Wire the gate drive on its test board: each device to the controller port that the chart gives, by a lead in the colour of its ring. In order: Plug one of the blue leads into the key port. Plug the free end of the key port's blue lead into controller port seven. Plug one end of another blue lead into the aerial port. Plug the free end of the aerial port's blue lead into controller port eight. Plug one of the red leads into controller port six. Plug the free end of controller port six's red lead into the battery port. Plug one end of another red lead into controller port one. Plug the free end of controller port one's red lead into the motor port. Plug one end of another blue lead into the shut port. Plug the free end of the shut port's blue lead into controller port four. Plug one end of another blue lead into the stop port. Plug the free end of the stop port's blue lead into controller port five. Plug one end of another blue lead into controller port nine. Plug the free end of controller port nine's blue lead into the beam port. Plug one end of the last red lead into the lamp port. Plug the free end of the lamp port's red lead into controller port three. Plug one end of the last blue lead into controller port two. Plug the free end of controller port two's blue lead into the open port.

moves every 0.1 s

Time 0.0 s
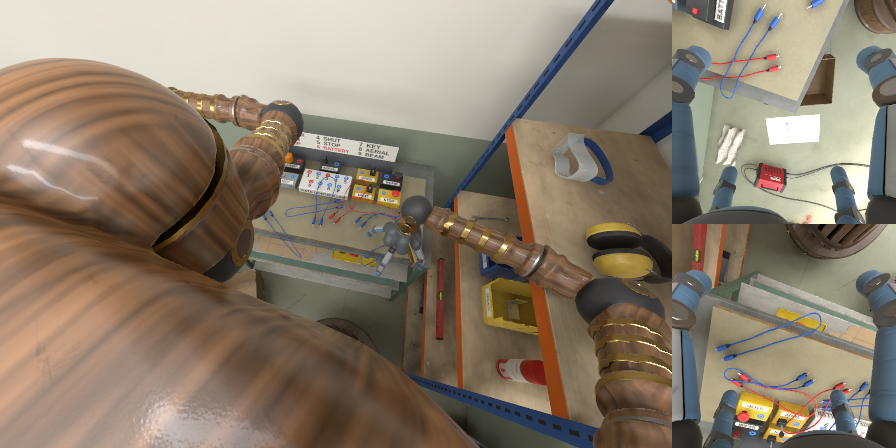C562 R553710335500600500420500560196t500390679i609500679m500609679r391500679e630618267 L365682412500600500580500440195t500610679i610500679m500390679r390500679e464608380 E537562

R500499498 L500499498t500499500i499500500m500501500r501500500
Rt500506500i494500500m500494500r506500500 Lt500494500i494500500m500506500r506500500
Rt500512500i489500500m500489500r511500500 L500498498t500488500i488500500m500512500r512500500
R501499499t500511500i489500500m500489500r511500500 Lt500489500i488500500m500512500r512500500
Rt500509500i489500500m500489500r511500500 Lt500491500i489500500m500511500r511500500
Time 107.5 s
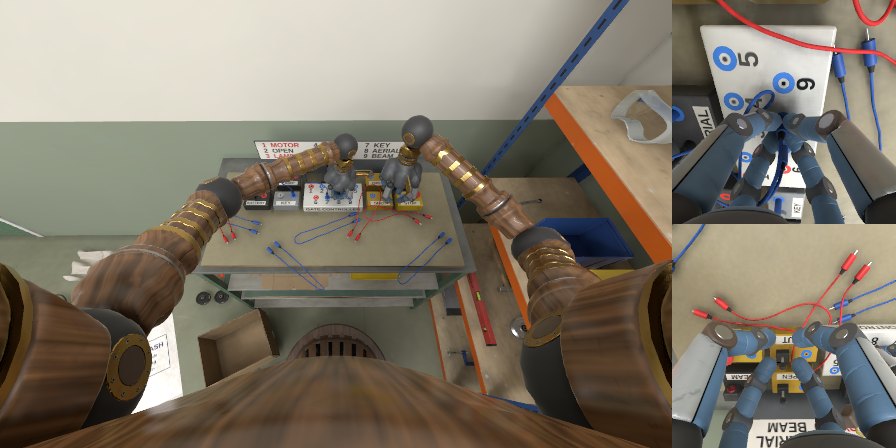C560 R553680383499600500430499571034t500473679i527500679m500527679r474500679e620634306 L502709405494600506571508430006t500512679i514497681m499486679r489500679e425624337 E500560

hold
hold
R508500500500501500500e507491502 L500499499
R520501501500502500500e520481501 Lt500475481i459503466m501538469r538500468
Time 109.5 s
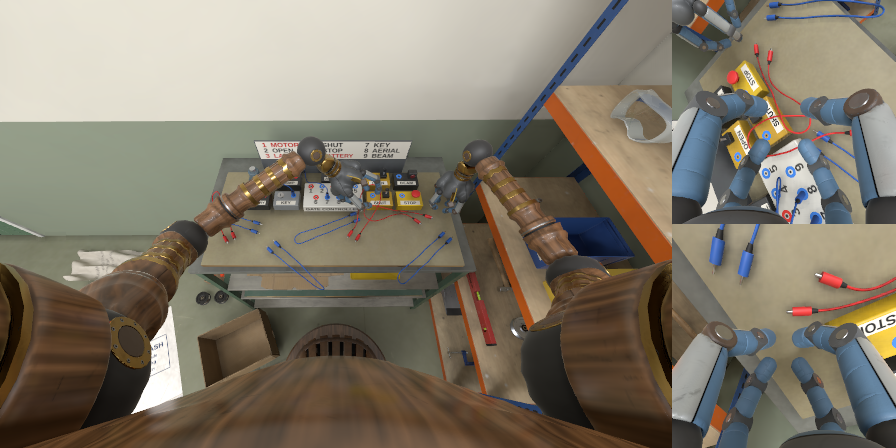C560 R609706390500600500468500595034t500473679i527500679m500527679r474500679e635633288 L527678380565576501505497400058t500539678i539500679m500461679r461500679e401642314 E500560

L509497489502503494500
hold
hold
L499500498
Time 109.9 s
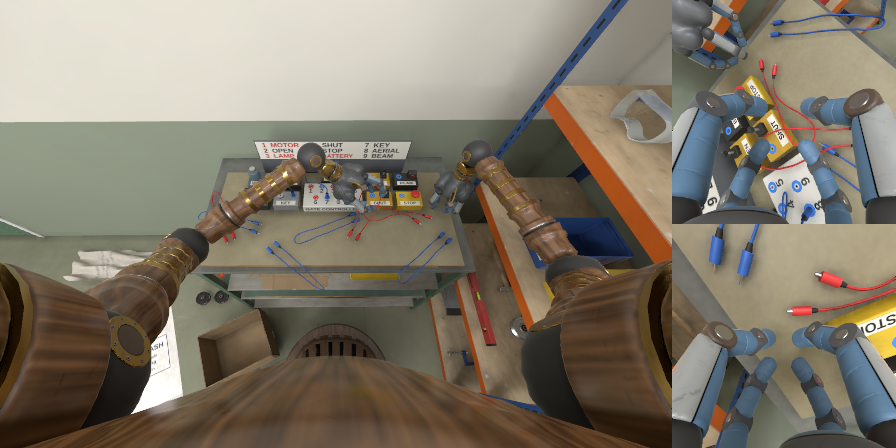C560 R608706390500600500468500595034t500473679i527500679m500527679r474500679e635633288 L531677377570571500500500400058t500539678i539500679m500461679r461500679e401644312 E500560

hold
R499498498
L499499497
R499498499
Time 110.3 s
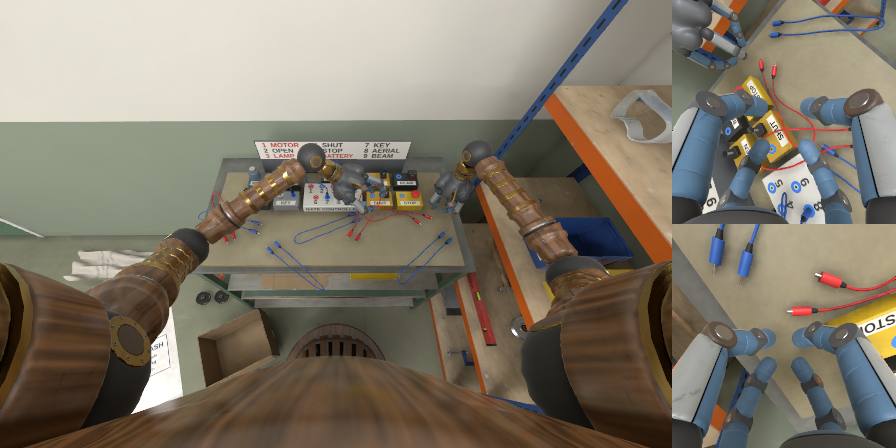C560 R608706390500600500468500595034t500473679i527500679m500527679r474500679e635633288 L531677376570571500500500400058t500539678i539500679m500461679r461500679e401644311 E500560

hold
hold
hold
R497502496
R495507492500499500500
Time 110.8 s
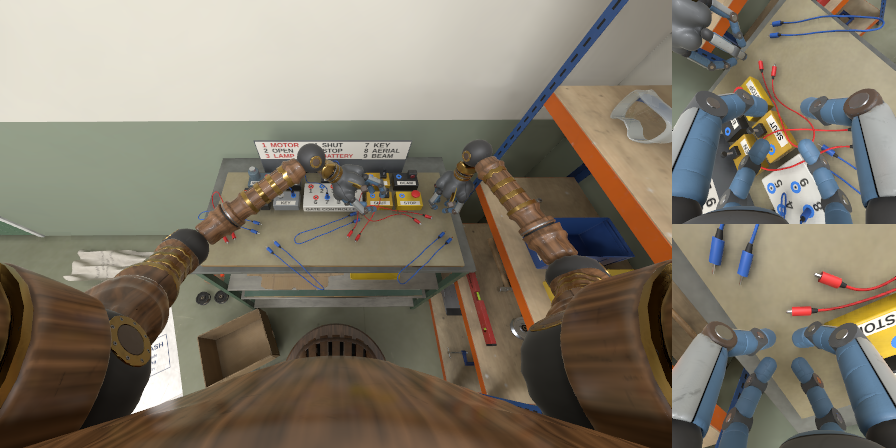C560 R608706390500600500468500595034t500473679i527500679m500527679r474500679e634634288 L531677376570571500500500400058t500539678i539500679m500461679r461500679e401645311 E500560

R493515487500497500500
R491523484500496500500
R493527487
R496526492500499500500
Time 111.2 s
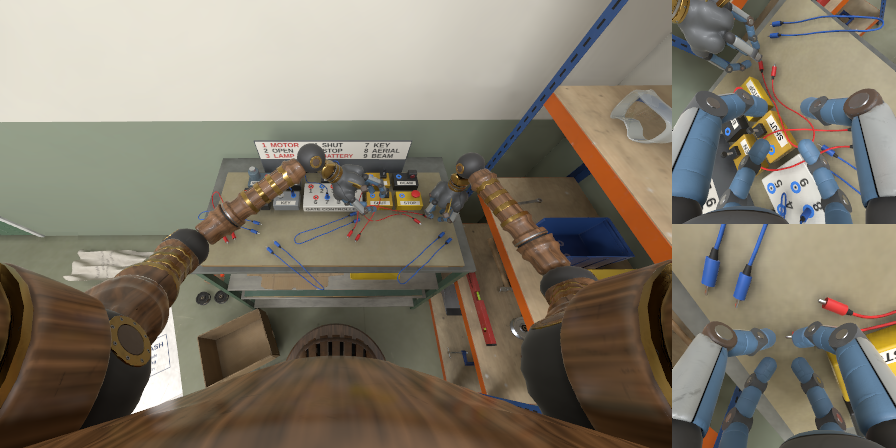C560 R605716384499600500464500593034t500473679i527500679m500527679r474500679e632639283 L531677376570571500500500400058t500539678i539500679m500461679r461500679e401645312 E500560

R498518497e496503502
R498509498
R499502499
Rr499500500
hold
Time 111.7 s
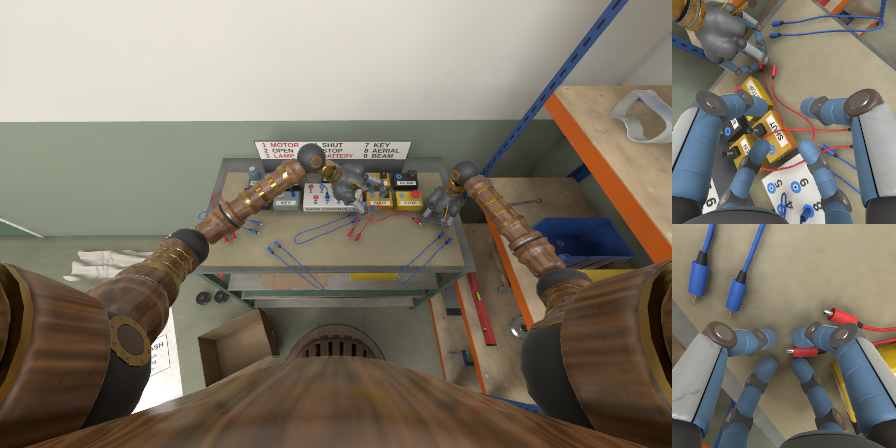C560 R605721384500600500463500593033t500474679i527500679m500527679r474500679e632640283 L531677376570571500500500400058t500539678i539500679m500461679r461500679e401644312 E500560

hold
Rt500505500i495500500m500495500r505500500
R499499499t500510500i489500500m500489500r511500500
Rt500503499i495500498m500495498r505500498
Rt500507497i489500495m500489495r511500495
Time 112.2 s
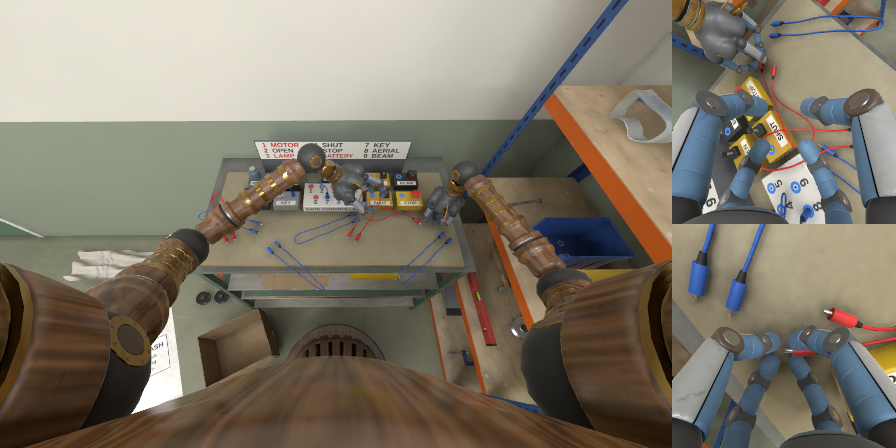C560 R605721384499600500463500593020t500481679i520499679m500520679r481500679e632640283 L531677376570571500500500400058t500539678i539500679m500461679r461500679e401645312 E500560

Rt500508495i486501492m500486492r512500493
Rt500508496
hold
Ri491504495m504491495
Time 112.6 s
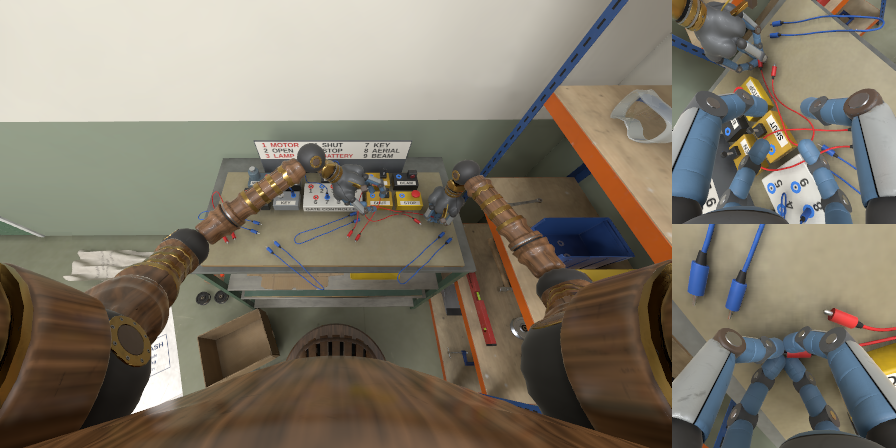C560 R605721384499600500463500593009t500487674i516496676m496515676r489499673e631640283 L531677376570571500500500400058t500539678i539500679m500461679r461500679e401644311 E500560

R499498499
R499495499
R499488499500499500500
R498470498500497504500
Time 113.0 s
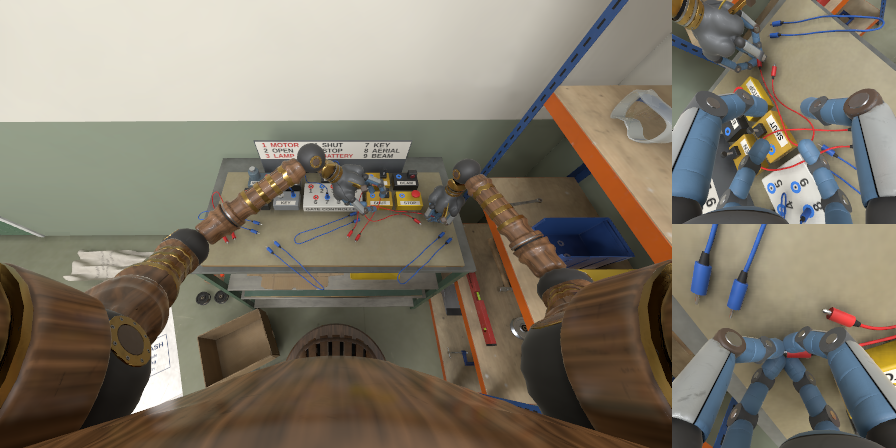C560 R605719384499600500463500593009t500487674i516496676m496515676r490499673e632639283 L531677376570571500500500400058t500539678i539500679m500461679r461500679e401644311 E500560

R495452498501496508500
R484446496501493514500e511489498
R469451494501490520500e506494499
R454466492503488524500e496507496
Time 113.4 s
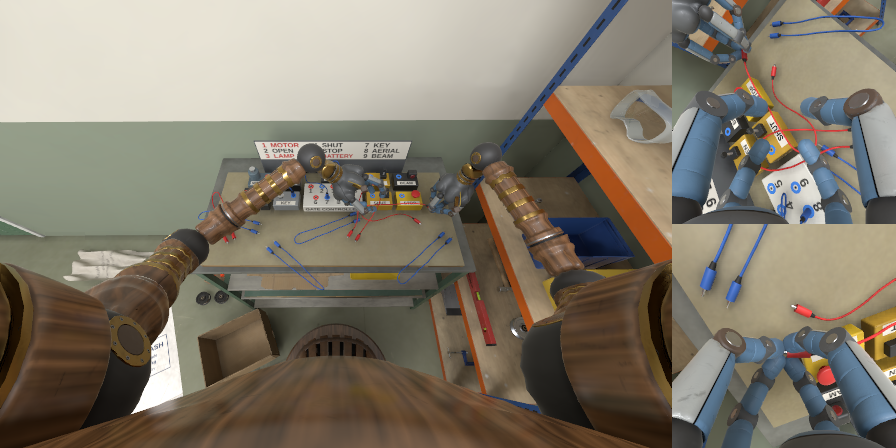C560 R599701383484599501456492589009t500487674i516496676m496515676r490499673e636636280 L531677376571571500500500400058t500539678i539500679m500461679r461500679e400645311 E500560

R443482491504487527500e485518493
R437494490505487527500e478525492
R437499490506488526500e474527492
R438501490506490523500e472526492
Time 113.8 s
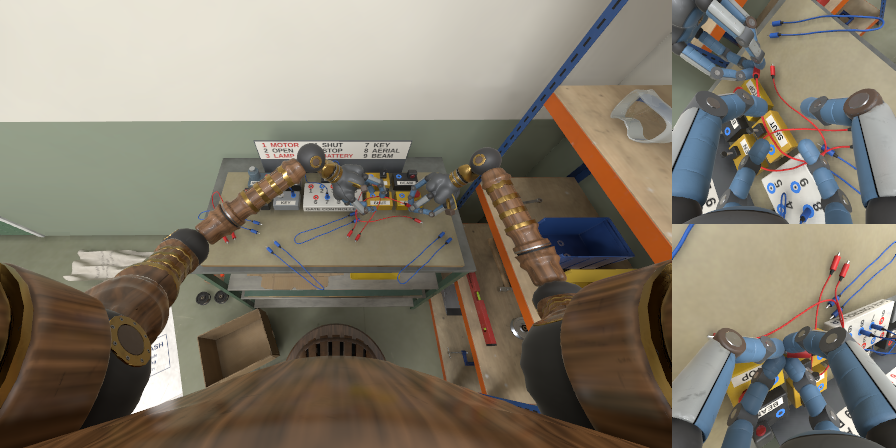C560 R574694379449586501448468579008t500487674i516496676m496515676r490499673e628646276 L531677376570571500500500400058t500539678i539500679m500461679r461500679e401645312 E500560

R444500491506493519500e473522494 L499499499
R459500492504496512500
R475499495502498506500
R488499497501499503500
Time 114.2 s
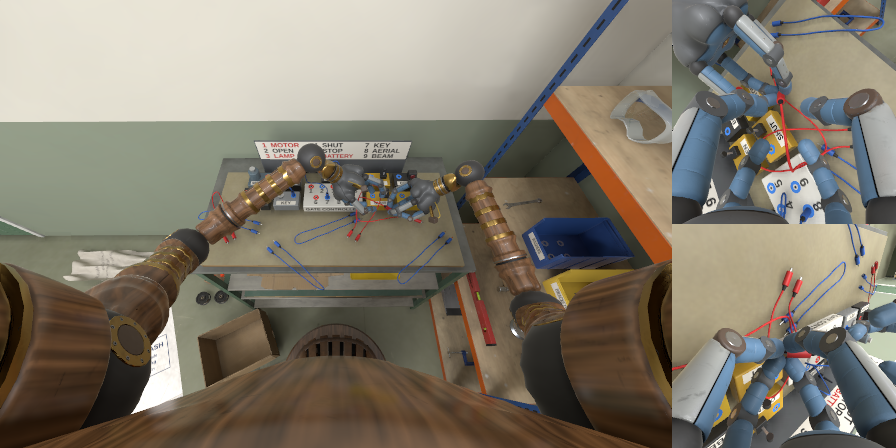C560 R552694376430572501450451571008t500487674i516496676m496515676r490499673e620653273 L531677376571571500500500400058t500539678i539500679m500461679r461500679e401645312 E500560

hold
hold
Rr502501499
hold
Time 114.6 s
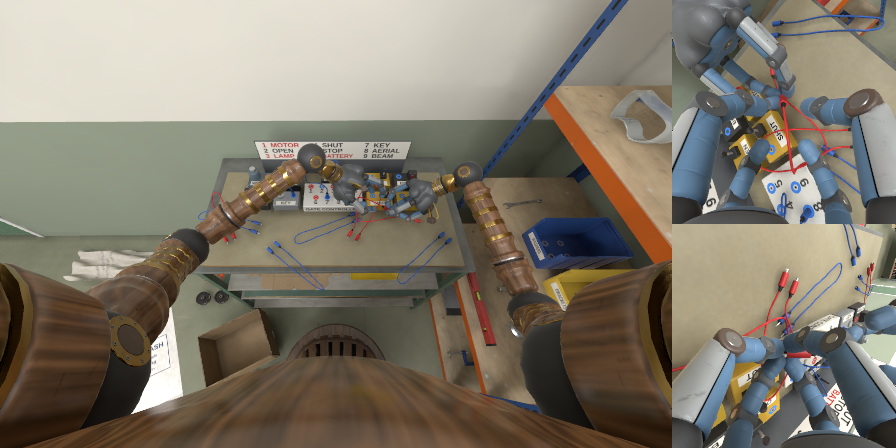C560 R551694376429571500450450571008t500487674i516496676m496515676r490499673e619654273 L531677376570571500500500400058t500539678i539500679m500461679r461500679e401645312 E500560

hold
L498499499
L498498500
hold
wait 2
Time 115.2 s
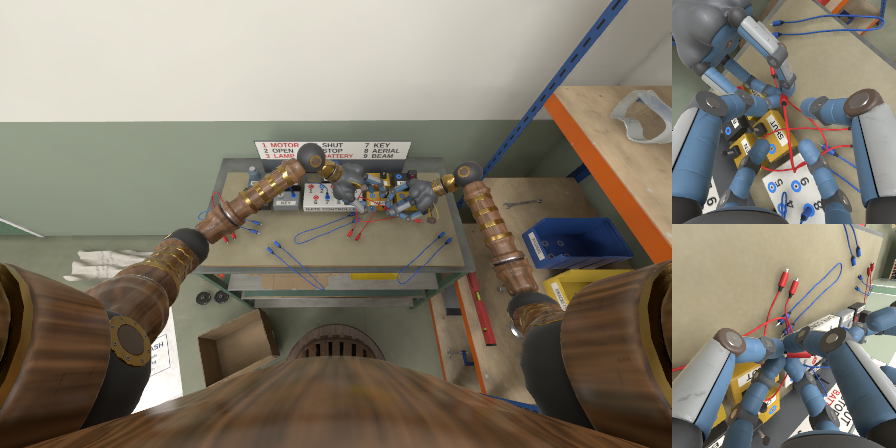C560 R551694376429571500450450571008t500487674i516496676m496515676r490499673e619654273 L531677376570571500500500400058t500539678i539500679m500461679r461500679e401644312 E500560

L503503498
L508507498500500502500
L517514498500500504500
L524520498501500506500
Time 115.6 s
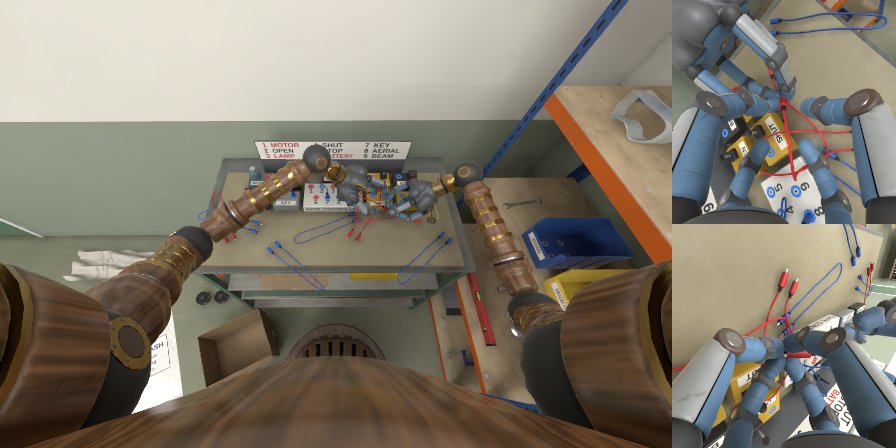C560 R552694376429571500450450571008t500487674i516496676m496515676r490499673e619654273 L535680376568573500500500400058t500539678i539500679m500461679r461500679e405644314 E500560

L525524498501500505500
L521522498501500503500e519499509
L512514498e512499506
L505506499
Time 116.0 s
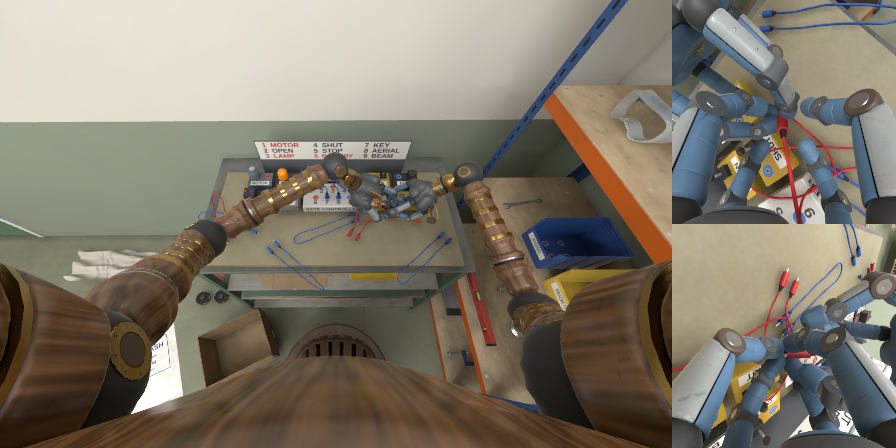C560 R551694376429571500450450571008t500487674i516496676m496515676r490499673e619654273 L544690376564577500500500400058t500539678i539500679m500461679r461500679e412644318 E500560

L500502499
hold
hold
hold
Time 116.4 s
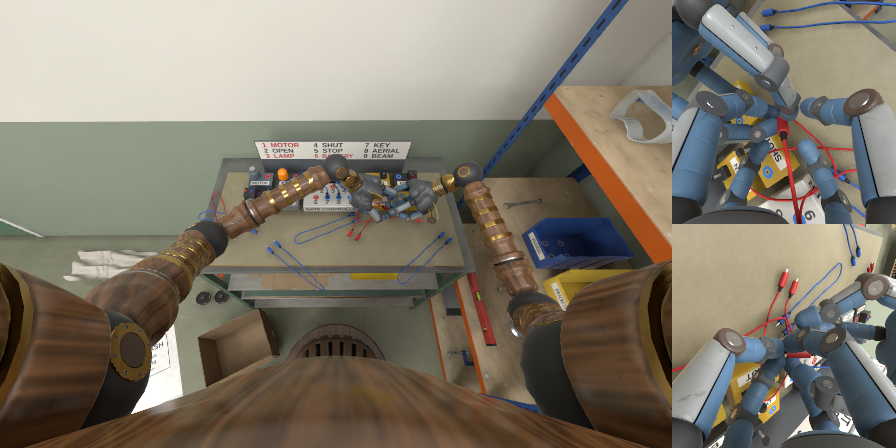C560 R551694376429571500450450571008t500487674i516496676m496515676r490499673e619654273 L545691376564576500500501400058t500539678i539500679m500461679r461500679e412644318 E500560

Li489500501r511500501
hold
Li489500501r511500501
Li489500500r511500500
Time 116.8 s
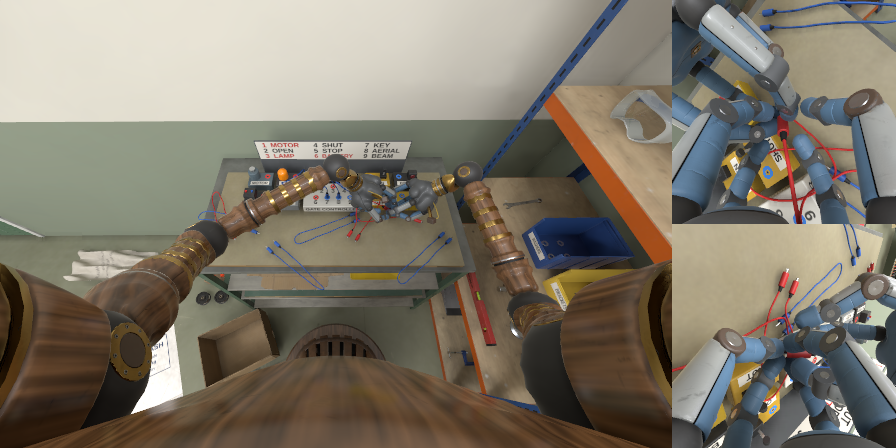C560 R551694376429571500450450571008t500487674i516496676m496515676r490499673e619654273 L545691376564576501500501400058t500539678i528500680m500461679r472500680e412644318 E500560

Li489500500r511500500
Li489500499r511500499
Li489500498r511500498
hold
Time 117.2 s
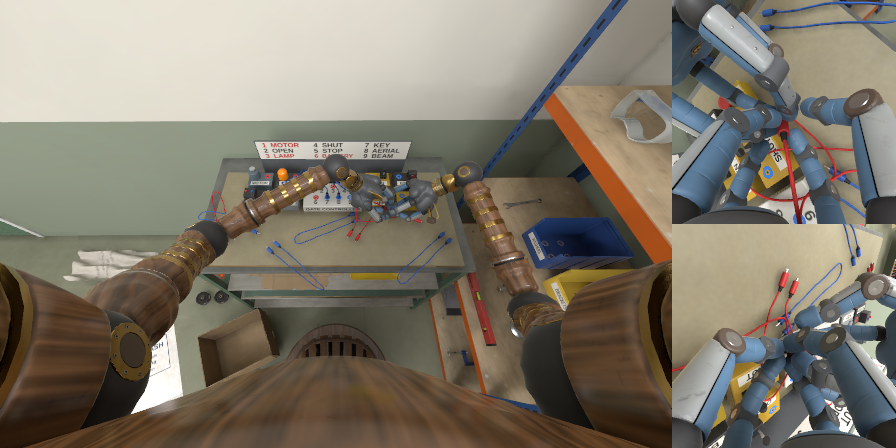C560 R551694376429571500450450571008t500487674i516496676m496515676r490499673e619654273 L545691376564576500500501400058t500539678i516500680m500461679r484500679e412644318 E500560

Li494500498
Li491500497r504500499
Li488500496r507500498
R499499499 Li486500495r509500497
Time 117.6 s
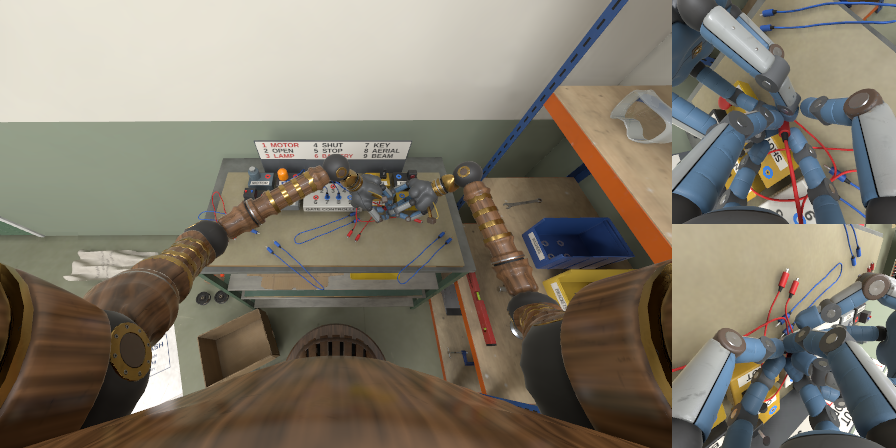C560 R551694376429571500450450571008t500487674i515496676m496515676r490499673e619654273 L545690376564576501500501400058t500539678i514500681m500461679r485500681e412644318 E500560

Ri493503496m503494496 Li485499493r512500495
Rt500501500i498501499m501498499r501500500 Li484499490r514500493
Rt500499500i501500500m500501500r499500500 Li486499491r517500490
Rt500498500i502500500m500502500r498500500
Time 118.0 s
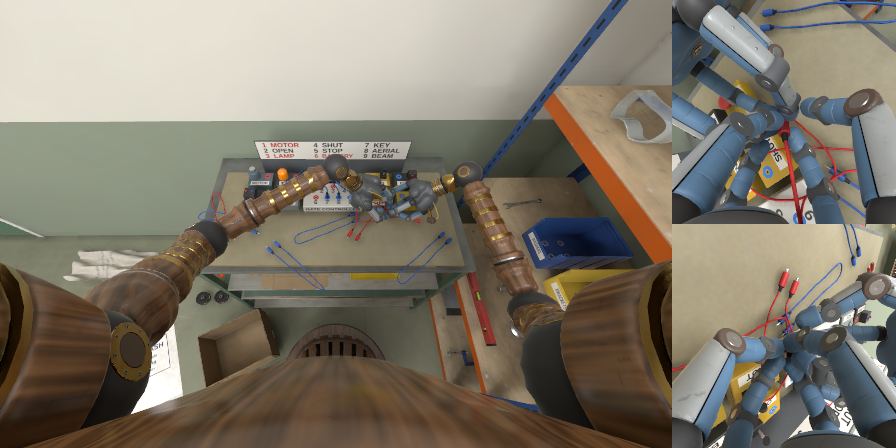C560 R551694376429571500450450571010t500487674i516496676m496516676r489499673e619654273 L544691376564576501500501400058t500539678i514500680m500461679r486500680e412644318 E500560

Rt500497500i502500500m500502500r497500500
Rt500497500i503500500m501503500r497500500
Rt500496500i504500500m501504500r496500500
hold
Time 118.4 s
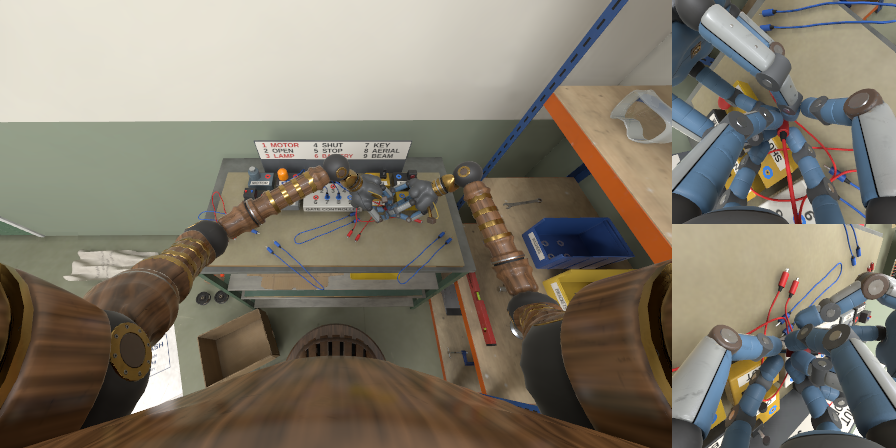C560 R551694376429571500450450571017t500483674i520496676m496519676r486499673e619654273 L545691376564576500500501400058t500539678i515499681m500461679r487500680e412644318 E500560

hold
Rt500497501i503501501m501503501r496500502
Rt500495503i504503502m502504502r493500504
R500499499t500494503i504503502m503504502r492501504
R502499499t500495503m502503502r494501503
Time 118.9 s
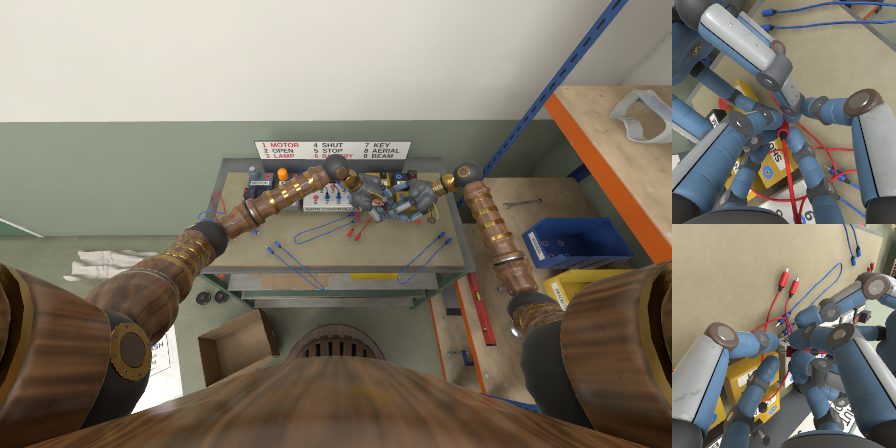C560 R551694376429571500450450571027t500477677i524498677m498523677r479499676e619654273 L545691376564576500500501400058t500539678i515499681m500461679r487500680e412644318 E500560

R508497498i502501501
R514494500i502501501m500502501r498500501
R516489506r498500501
R515484512t500499500
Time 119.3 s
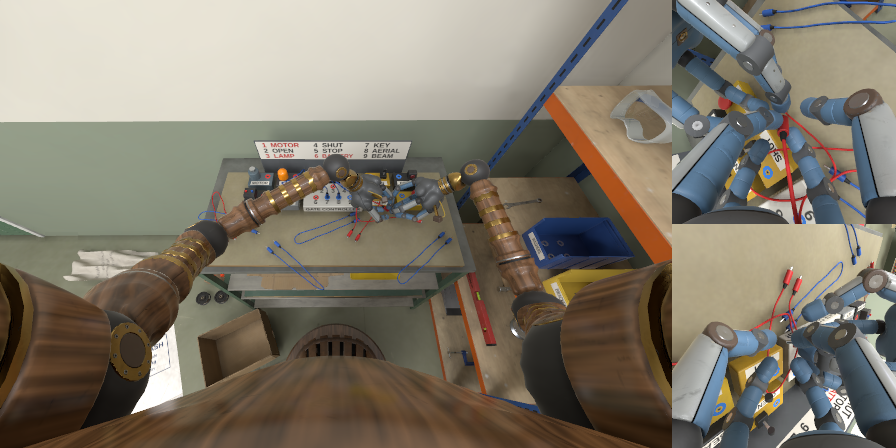C560 R557692377429570501450450571032t500475678i526500679m499526679r475500678e621652274 L545691376564576501500501400058t500539678i515499681m500461679r487500680e412644318 E500560

R514482515m501501500
R512483514r499500500
R507489508r499500500
hold
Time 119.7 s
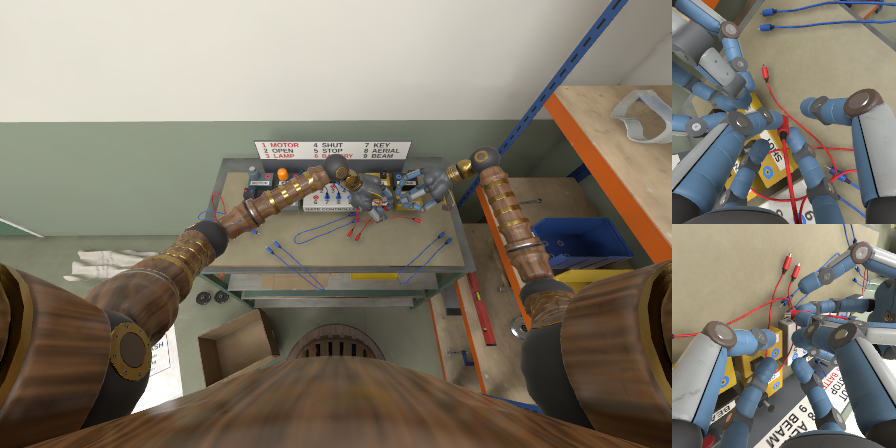C560 R562686383429571500450450571033t500474678i526500679m500527679r474500678e625647279 L544691376564576500500501400058t500539678i515499681m500461679r487500680e412644317 E500560

hold
hold
R499499499
hold
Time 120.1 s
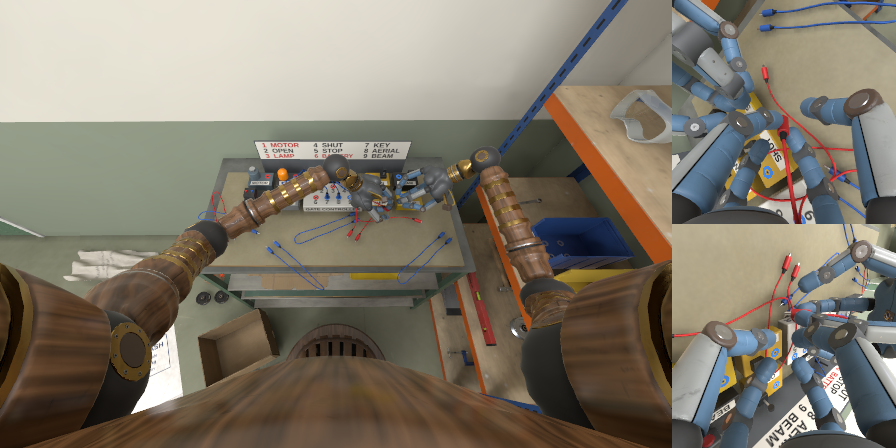C560 R562685383429571500450450571033t500474678i526500679m500527679r474500678e625647279 L544691376564576501500501400058t500539678i515499681m500461679r487500680e412644318 E500560

R499500500
hold
hold
hold
Lt500486503i495501496m500511501r502500498
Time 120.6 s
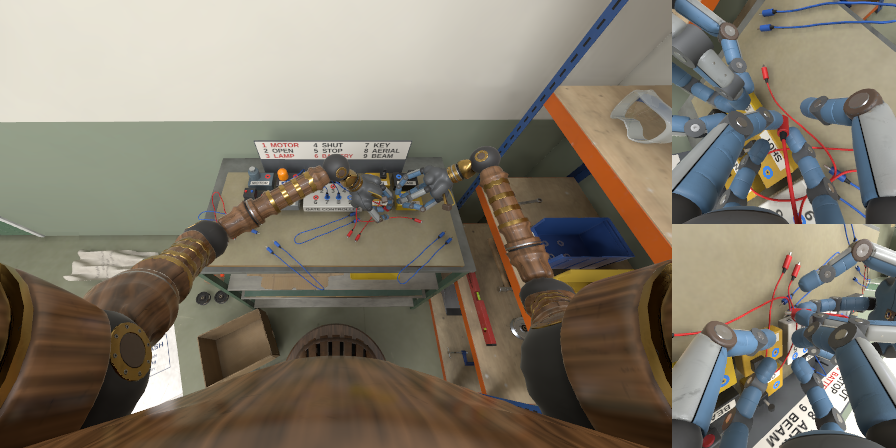C560 R562686383429571500450450571033t500474678i526500679m500527679r474500678e625647280 L544691376564576500500501400058t500539678i515499681m500461679r487500680e412644317 E500560

Li493502495r503500498
Lt500486503i492502494m500511501r504501497
Lt500483498i489502493m500511500r507501496
Li488500493m500511500r510501494
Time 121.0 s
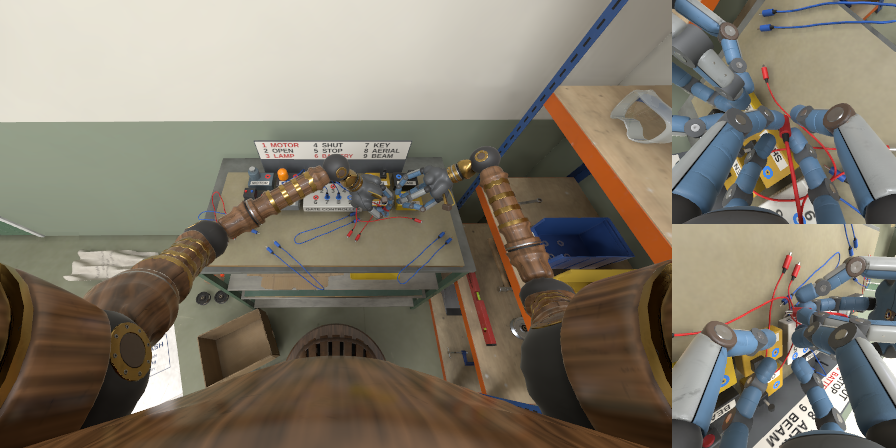C560 R562686383429571500450450571033t500474678i526500679m500527679r474500678e625647280 L544691376564576500500501400028t500521682i514502679m500473680r485500680e412644317 E500560

Li487499493m500511499r513500493
Lt500494497i485497494m500511498r515500492
hold
hold
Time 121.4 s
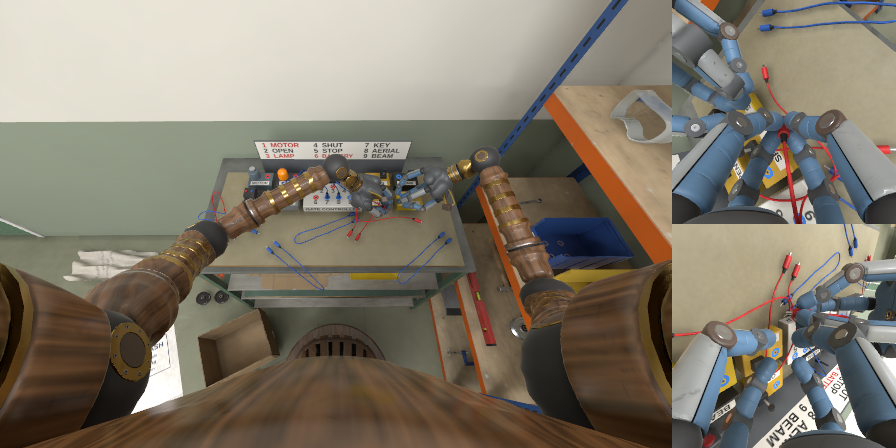C560 R562686383429571500450450571033t500474678i526500679m500527679r474500678e625647280 L544691376564576500500501400010t500514680i514499680m500484680r485499679e412644317 E500560

Lt500498498i498502498m500506498r504501499
Lt500497498i497503497m501510496r506502499
Lt500495497i496504496m501513495r508503498
Lt500492497i493503495m500515493r511502496
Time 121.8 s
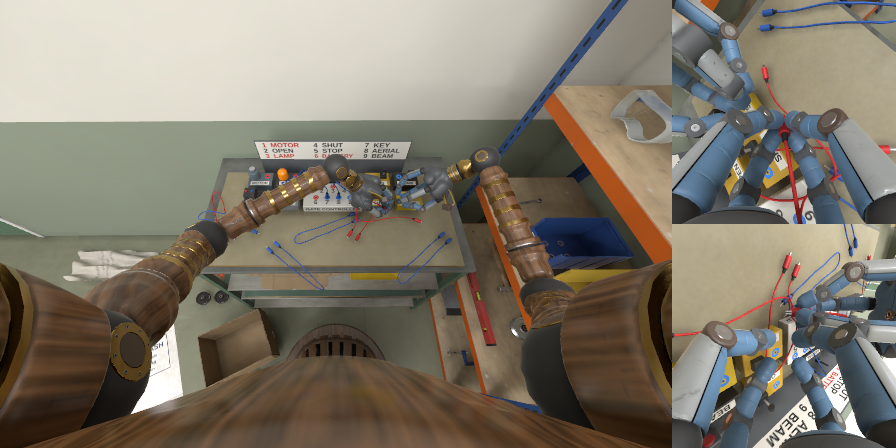C560 R562686383429571500450450571033t500474678i526500679m500527679r474500678e625647280 L544691376564576500500501400009t500515680i515501680m501486680r485501681e412644317 E500560

Lt500495497i493499496m499507496r509499495
Lt500486492i481497490m499518489r520499488
Lt500478486i470497481m499529480r531499478
Lt500476484i467499477m499534475r534500475
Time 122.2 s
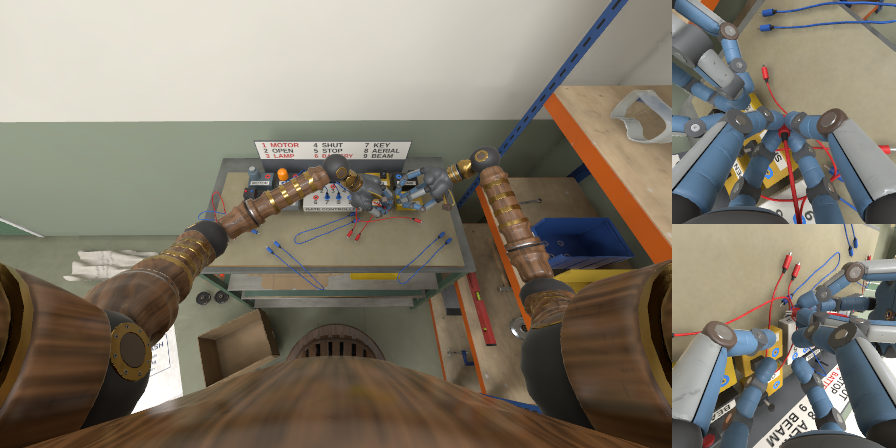C560 R562686383429571500450450571033t500474678i526500679m500527679r474500678e625647280 L544691376564576500500501400008t500514679i514501679m501486680r487500680e412644317 E500560

Lt500477485r534500475
hold
hold
hold
R508498498498502497500 L496493500499499501500
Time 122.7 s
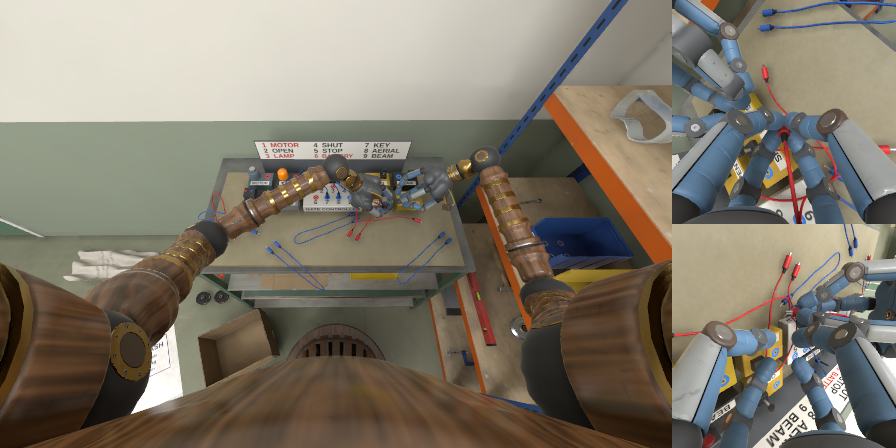C560 R562686383429571500450450571033t500474678i526500679m500527679r474500678e625647280 L544691376564576500500501400007t500513679i514501679m501487680r487500680e412644317 E500560

R519496497495505493500e513489503 L490488503498498503500
R535495497491512484500e521481503 L475487510496495506500
R548498496486519476500e524475505 L460489517493491510500
R550505495485526471500e521476506 L450492522491488515500
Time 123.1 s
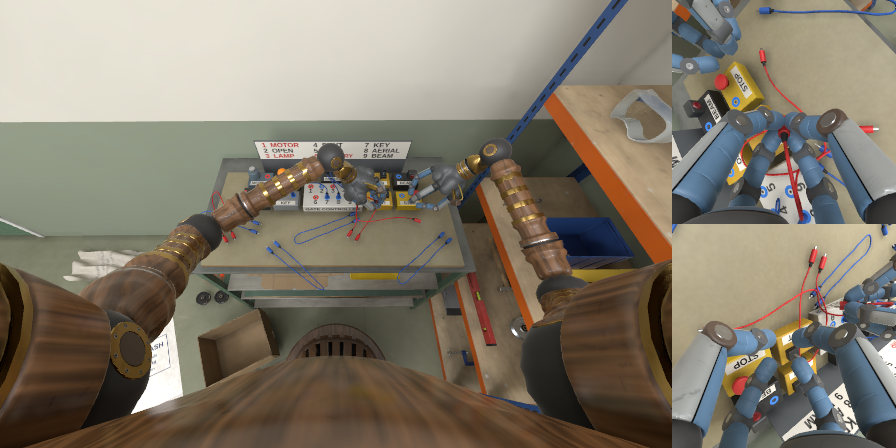C560 R574685383442582501453466582034t500474678i526500679m500527679r474500678e632640280 L537686379559581501506496400007t500513679i514501679m501487680r487500680e408639321 E500560

R546516495487529468500 L445496525490485518500
R534533497490529468500 L444497526491482520500e495471523
R520544498494527471500 L444497526491480522500e498468525
R508539498497519479500 L444497526493479523500e502469524
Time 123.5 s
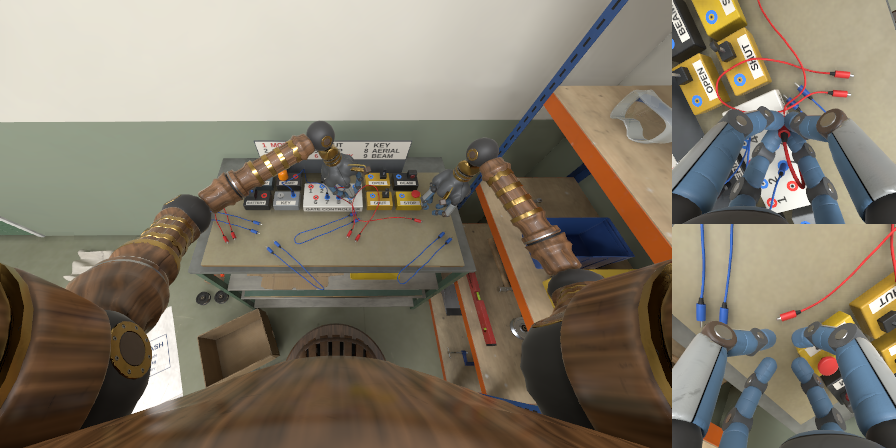C560 R595699382489599500490498599034t500474678i526500679m500527679r474500678e635637282 L510685392532595499536487408007t500513679i514501679m501487680r487500680e404628329 E500560

R501526499499510488500 L445498526495480523500e505472521
R499513498500504495500 L445502525496481521500e505476518
L447508523498482519500e506483513
L458522516499486515500e508493507
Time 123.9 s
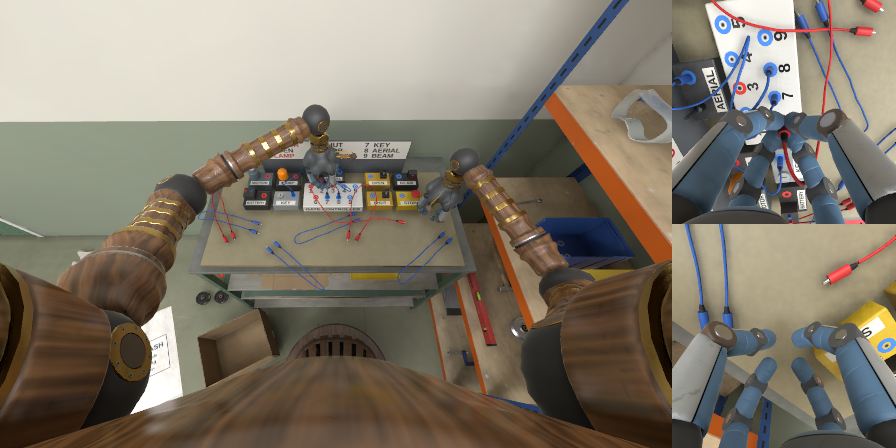C560 R596706381499600500499500600034t500474678i526500679m500527679r474500678e632639282 L486687403502600498564497423007t500513679i514501679m501487680r487500680e405619335 E500560

R498499499 L472534509500490511500e512501503
L484532504501495507500
L493521501
L498510499
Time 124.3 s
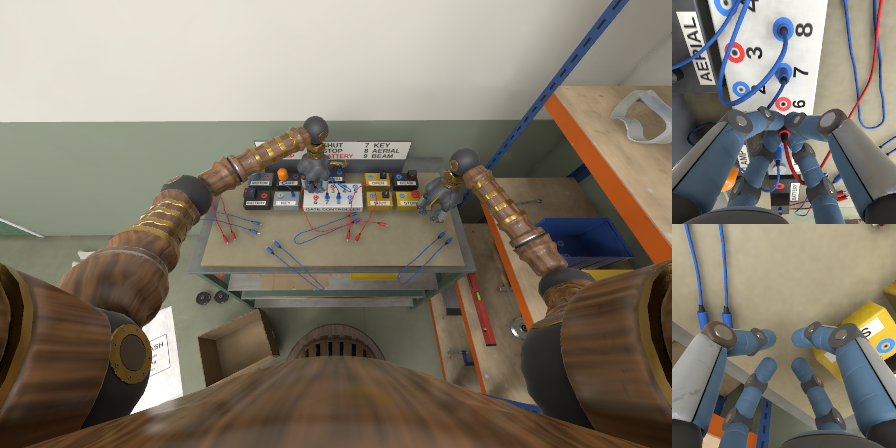C560 R596706381500600500499500600034t500474678i526500679m500527679r474500678e632639282 L477699406492600497570504429007t500513679i514501679m501487680r487500680e408621335 E500560

L499502498500500500500
hold
hold
hold
L499500499
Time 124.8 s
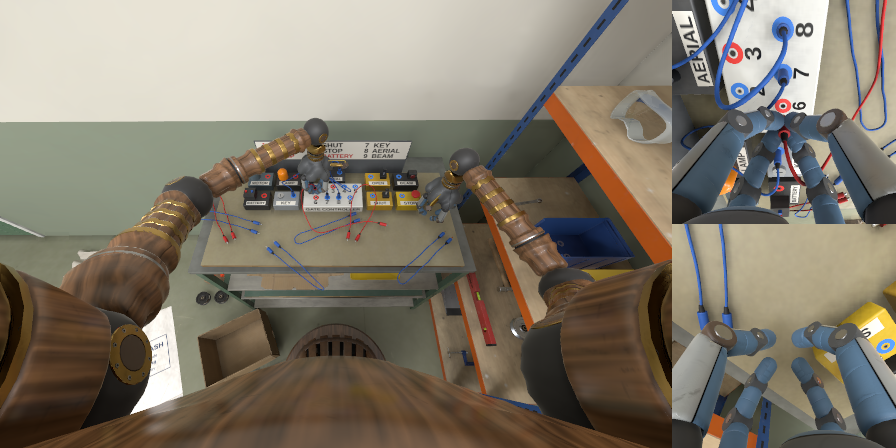C560 R596706381500600500499500600034t500474678i526500679m500527679r474500678e632639283 L477700406492600497570504429007t500513679i514501679m501487680r487500680e408621335 E500560

L499506499
L498512499
L498513498
L499511498
